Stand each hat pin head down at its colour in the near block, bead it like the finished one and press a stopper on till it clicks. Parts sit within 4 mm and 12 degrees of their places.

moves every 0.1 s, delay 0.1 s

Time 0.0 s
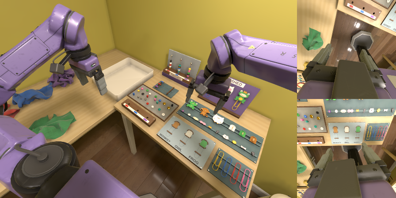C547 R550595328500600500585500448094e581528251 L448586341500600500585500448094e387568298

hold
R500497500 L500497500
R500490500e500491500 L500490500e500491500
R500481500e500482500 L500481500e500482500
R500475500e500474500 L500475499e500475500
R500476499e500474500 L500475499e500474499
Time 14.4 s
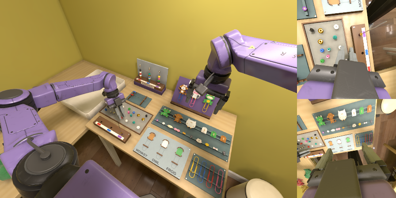C547 R550595328500600500585500448094e581528251 L464652354525589462423494436015e397580314

L511500532515495516500
L511499533515495517500
L511499533515495517500
L510499533516495517500
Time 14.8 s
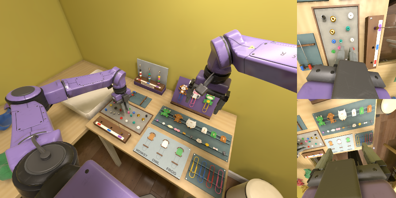C547 R550595328500600500585500448094e581528251 L467652366507598480429491430015e403582320

L510499532516496516500
L509498532516496516500
L510498532515495516500
L510497532515495517500
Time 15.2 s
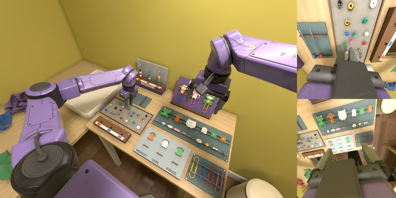C547 R550595328500600500585500448094e581528251 L471651377488599499435491425015e412583327

L510497532515495517500
L510496532515496517500
L509496532515495516500
L510496531516495516500
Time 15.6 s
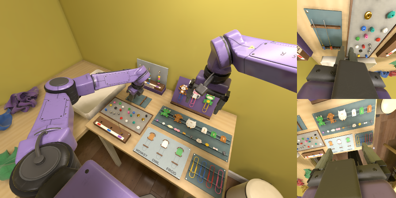C547 R550595328500600500585500448094e581528251 L474650389467593515442493419015e425583333

L510496531516495516500
L510497531515496516500
L511502531513496515500
L512509530511497513500
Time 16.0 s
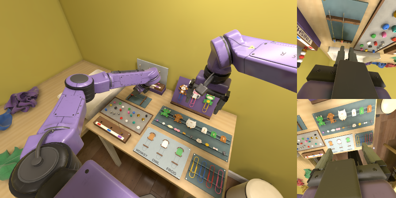C547 R550595328500600500585500448094e581528251 L477649400449581529448497415015e440583337

L511517525507498508500
L509520519504500504500
L505516510
hold
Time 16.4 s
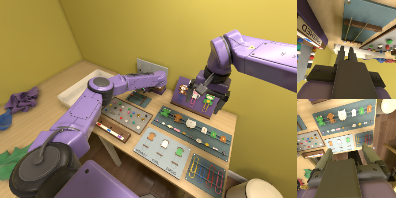C547 R550595328500600500585500448094e581528251 L481653410438571535451500413015e456587337

hold
hold
hold
L500509500
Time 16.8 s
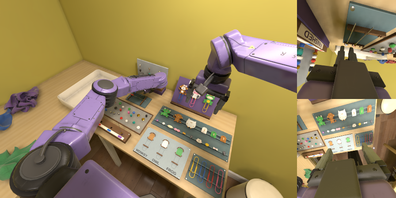C547 R550595328500600500585500448094e581528251 L482655411438570535450500413015e458589337

L500516500
L500521500
L500519500500499500500
L500513500
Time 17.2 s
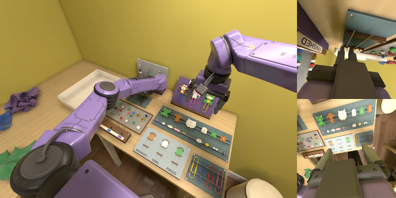C547 R550595328500600500585500448094e581528251 L482659411438570535450500413015e460591336

hold
hold
hold
L500500500500500500484
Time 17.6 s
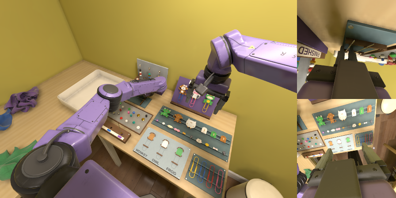C547 R550595328500600500585500448094e581528251 L482663411438570535451500413015e462593336

hold
L500500500
hold
L500493500
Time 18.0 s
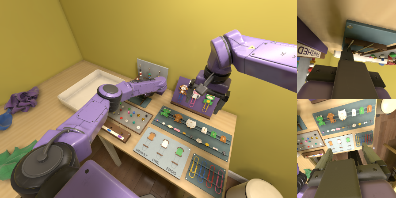C547 R550595328500600500585500448094e581528251 L482663411438570535451500413001e462594336

L500481500500500499500
L497471495497501497500
L493470486494502493500
L487477477490503489500e450483505
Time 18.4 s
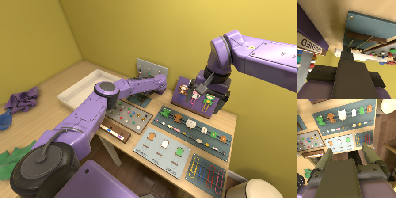C547 R550595328500600500585500448094e581528251 L482658410439571535450500413001e458590337

L484487471487503486500
L483494468485504484500
L483497466484505484500
L484497466484505484500
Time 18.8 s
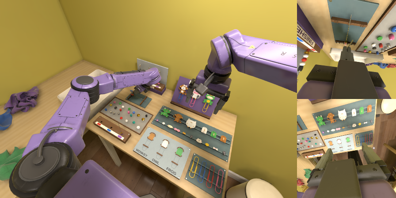C547 R550595328500600500585500448094e581528251 L477651402453584527446496416001e439584337

L484496465484505484500
L483496465484504483500
L483496465484504483500
L483496466484505483500
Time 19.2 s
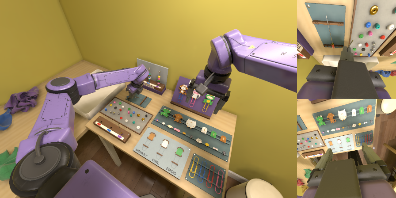C547 R550595328500600500585500448094e581528251 L472650389472595512440493420001e422583332

L484496465484505483500
L484495465484505483500
L484494465484505483500
L483494465484505484500
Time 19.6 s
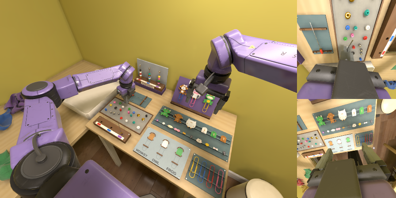C547 R550595328500600500585500448094e581528251 L466649377492600495434491426001e408581324

L483494465484505483500
L483494465484505483500
L483493465484505483500
L483492465484505484500
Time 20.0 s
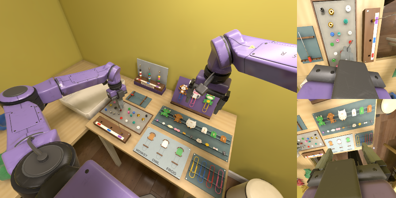C547 R550595328500600500585500448094e581528251 L460646365512597477427492432001e399579316

L483492465484505484500
L483492465484505483500
L482492465484505483500
L483495468485504484500
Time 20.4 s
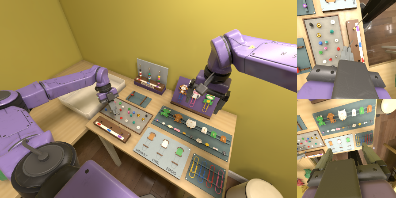C547 R550595328500600500585500448094e581528251 L454644353528586458422495438001e392577308

L486502473487504487500
L490511481491503491500
L495518489494502495500
L498517495
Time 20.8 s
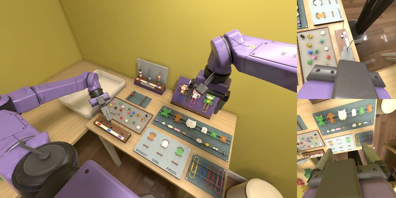C547 R550595328500600500585500448094e581528251 L449644343540573444419500442001e389576304

L500511498
hold
hold
hold
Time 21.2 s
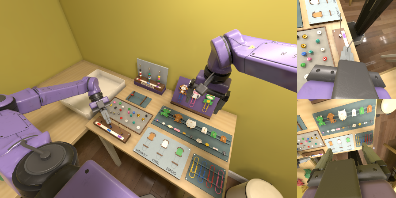C547 R550595328500600500585500448094e581528251 L448648341541571442418500442001e390577305

hold
L500501500
L500503500
L500504500
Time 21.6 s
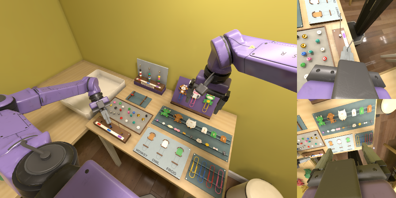C547 R550595328500600500585500448094e581528251 L448648341541571442418500442001e390577305

L500505500
L500506500
L500507500
L500509500
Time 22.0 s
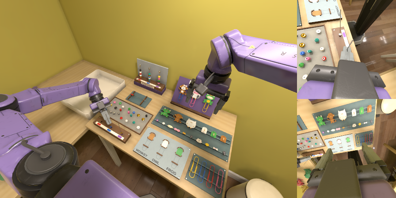C547 R550595328500600500585500448094e581528251 L448650341541571442418500442001e390577305

L500510500
hold
hold
L500500500
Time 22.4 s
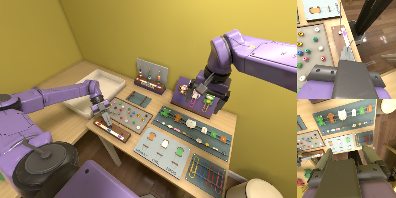C547 R550595328500600500585500448094e581528251 L448653341540571442418500442001e391578306

hold
hold
L500500500500500500515
hold
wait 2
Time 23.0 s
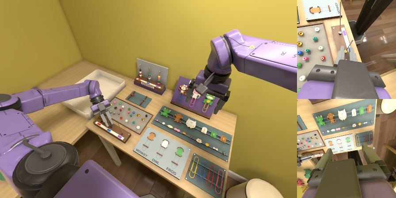C547 R550595328500600500585500448094e581528251 L448653341541571442418500442015e391578306

L497498505
L490495515
L488493526503499503500
L493494532507498507500
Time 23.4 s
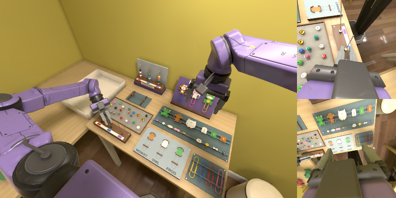C547 R550595328500600500585500448094e581528251 L446652345541571442418500442015e391578307

L503497532511497512500
L511499529514496515500
L516500526515495516500
L517501525516495516500
